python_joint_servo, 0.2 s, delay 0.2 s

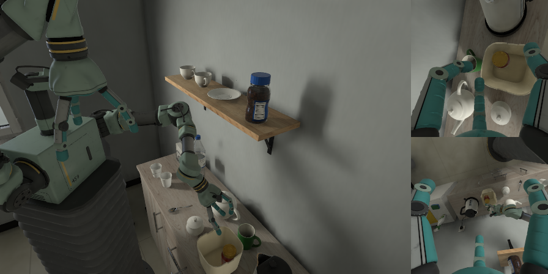R joints 160 16 -138 54 -103 164 39, 406 -217 775, 0 0 -100, 0 100 0, 142, tips 0 -82 147, 71 41 147, -71 41 147. L joints 101 18 -118 94 -143 68 -26, 653 72 278, 62 -2 -79, -13 -99 -8, 66, tips 0 81 146, 18 -11 147, -18 -11 146. Torso joints 504. Camera 737 -566 1008, -22 84 -51, 97 25 0
right.servo_j([2.800, 0.277, -2.413, 0.936, -1.792, 2.866, 0.686])
right.gripper.move(0.142)
right.move_thumb(0.000, -0.082, 0.147)
right.move_index(0.071, 0.041, 0.147)
right.move_middle(-0.071, 0.041, 0.147)
left.servo_j([1.754, 0.321, -2.060, 1.641, -2.491, 1.192, -0.449])
left.gripper.move(0.066)
left.move_thumb(0.000, 0.081, 0.146)
left.move_index(0.018, -0.011, 0.147)
left.move_middle(-0.018, -0.011, 0.146)
torso.move(0.504)

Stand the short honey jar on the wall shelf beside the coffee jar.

right.servo_j([2.801, 0.278, -2.412, 0.937, -1.792, 2.866, 0.687])
left.servo_j([1.569, 0.297, -2.072, 1.475, -2.511, 1.053, -0.487])
left.move_middle(-0.018, -0.011, 0.147)
